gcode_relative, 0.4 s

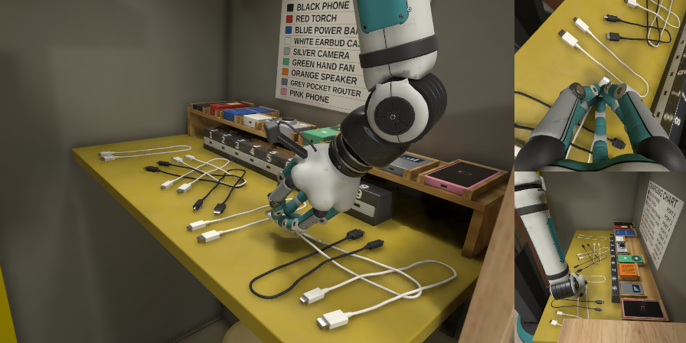R 400 -229 51, -2 64 -77, 96 -22 -20, 9, tips 0 -12 148, 11 -4 147, 7 10 147, -7 10 147, -11 -4 147. Base. Camera 28 -582 300, 62 71 -34, 77 -64 5

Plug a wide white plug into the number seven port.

G91 G1 X12.4 Y12.8 Z1.4 A-0.2 B0.3 C-11.8 S0.0
